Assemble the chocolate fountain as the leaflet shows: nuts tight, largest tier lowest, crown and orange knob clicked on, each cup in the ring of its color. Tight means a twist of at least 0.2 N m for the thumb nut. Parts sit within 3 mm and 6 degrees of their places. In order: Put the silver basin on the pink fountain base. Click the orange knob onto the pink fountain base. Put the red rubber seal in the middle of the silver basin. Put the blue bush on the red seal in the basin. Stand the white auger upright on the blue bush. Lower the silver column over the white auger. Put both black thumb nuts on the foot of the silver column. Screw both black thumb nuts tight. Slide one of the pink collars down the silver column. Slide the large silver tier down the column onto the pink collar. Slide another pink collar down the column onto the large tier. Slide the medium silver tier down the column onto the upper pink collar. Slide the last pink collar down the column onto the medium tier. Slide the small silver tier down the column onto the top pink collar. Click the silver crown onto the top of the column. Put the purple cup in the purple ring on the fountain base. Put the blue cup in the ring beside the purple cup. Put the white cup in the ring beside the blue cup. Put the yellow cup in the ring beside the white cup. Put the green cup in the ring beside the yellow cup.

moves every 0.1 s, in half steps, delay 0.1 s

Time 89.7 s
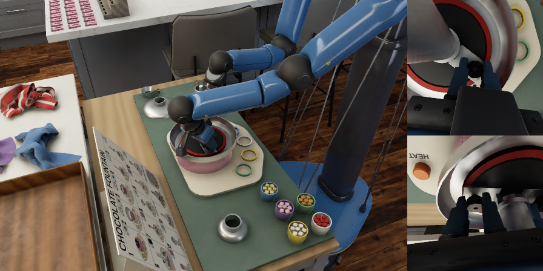C540 R491679478465589472563500422024e572639545 L502679451531588535575499434024e560610445

R497500497499500502509 L494500493499500502509
hold
hold
hold
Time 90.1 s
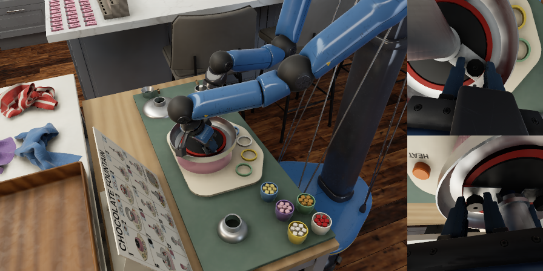C540 R490679478464589471562500422032e572639545 L501679451531589535575499434033e560610445

hold
R501500503500496500500 L502500501500496500500
R501500503500480500500 L502500501500480500500
R500500500500458500500 L500500500500460500500
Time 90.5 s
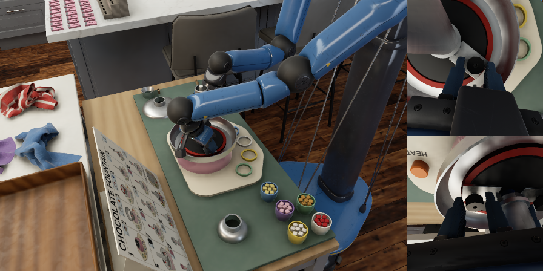C540 R490679477466589469568500426033e572639545 L501679450528589537580499439033e561611444

R501500498501432498500 L499500502500432500500
R501500498501412498500 L500500500500410500500
R500498500500400500500 L500500500500400500500
R502498501499396502500 L500500500500398500500
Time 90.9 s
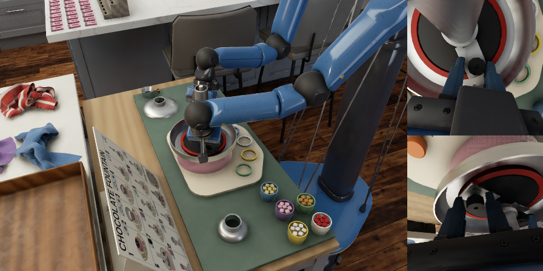C540 R490679477491589455598500480033e564637544 L500679450502589546600499498033e577625444

R502498501500396500500 L499500502500396500500
R502500501500396500500 L499500502502396501500
R500498500500394500500 L500500500501396503500
R499498502500396500500 L500500500500396500500
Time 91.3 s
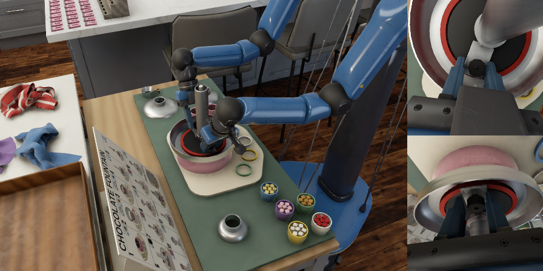C540 R491679477522589460588500547033e551631539 L500679450472589536578500562033e592634448

R500498500500398500500 L500500500500398500500
R502500501500402500500 L500500500500400500500
R502498501501418503500 L500500500502418501500
R501498503501440503467 L500500500501442503467
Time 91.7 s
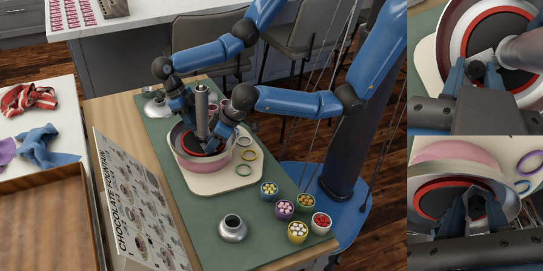C540 R491679477545589488525500597033e532614525 L500679450454589504508500600033e606639456

R499500502500466500500 L500498500500466500500
R500500500
hold
hold
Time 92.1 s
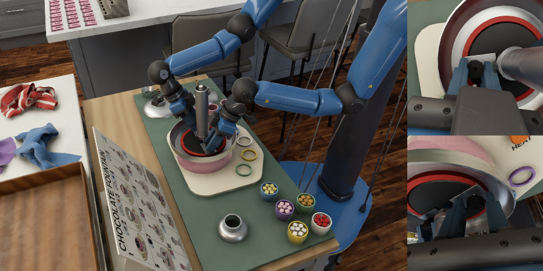C540 R491679478546589495511500599024e530610522 L500679451454589497493500600024e606639457

hold
R501500498500502500500
R501500498500516500500 L501500498500516500500
R501500498500536500500 L501500498500538500500
R499500497500564500500 L501500498500564500500
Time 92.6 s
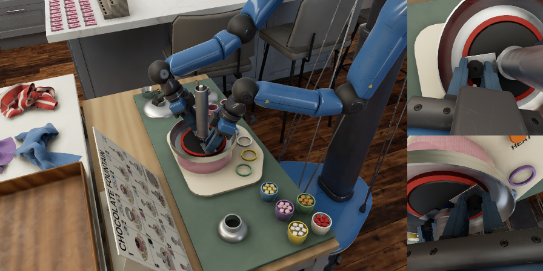C540 R491679478545589491519500598024e532614525 L500679451454589501502500600024e606639456

R499500497500588500500 L501500498500586500500
R499500497499600502500 L501500498500598500500
R499500497500602500500 L501500496500604500500
R500500496500604500500 L501500496500606500500
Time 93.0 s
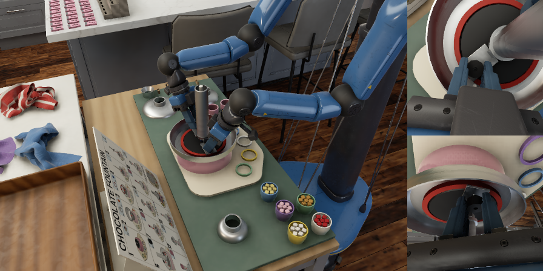C540 R491679478533589468569500572024e542625534 L501679451462589526555499584024e601638452

R497500497500606500500 L500500496500604500500
R497500497500604500500 L500500496500604500500
R497500497500604500500 L500500494499604502500
R497500497500602500500 L500500494499604502500
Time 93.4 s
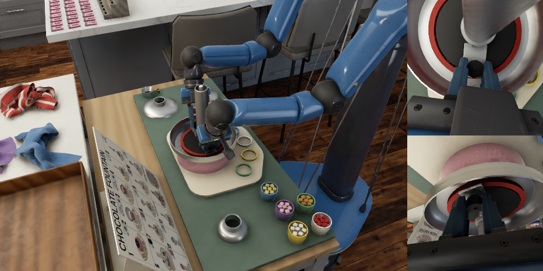C540 R491679478500589454600500501024e560636543 L501679451492589546598499519024e583629445

R497500497500600500500 L498500493500602500500
R497500497498586499500 L498500493499586502500
R497500497498564499510 L498500493499564502510
R497500497498536499509 L496500494500540500509
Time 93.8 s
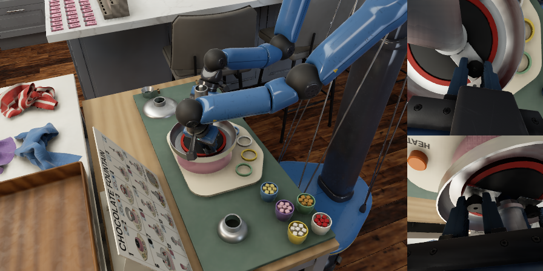C540 R491679478470589466575500434024e571639545 L501679451524589540586500449024e564615444

R497500497498514499500 L496500494
L496500494499504502500
R498502499500500500500
hold
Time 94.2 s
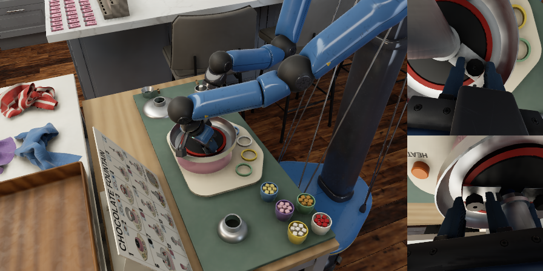C540 R490679477464589471562500422033e572639545 L501679450531589535575500434033e560610445

R502500501
R502500501500486500500 L502498501500488500500
R502500501500468500500 L502498501500468500500
R500500500500442500500 L500500500500442500500
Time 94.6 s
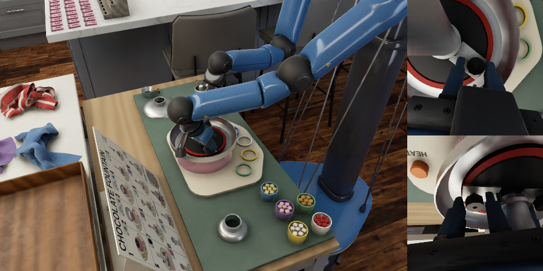C540 R490679477466589469568500427033e571639545 L501679450528589536580499440033e562613444

R501500498500418500500 L500502500500418500500
R501498498500404500500 L500502500500404500500
R502498501500398500500 L499500502502398501500
R502498501500396500500 L499498502502396501500
